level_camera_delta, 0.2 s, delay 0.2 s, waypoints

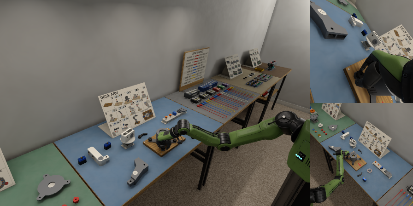R 100 783 913, 6 98 20, -97 0 26, 17, tips 16 24 124, 15 68 126, 7 44 74, -10 41 65. Base. Camera 826, 3 46 89, 100 -6 0

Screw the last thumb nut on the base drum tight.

R500500500500501500488t483510500i516492499m500499499r500500500 B500500500
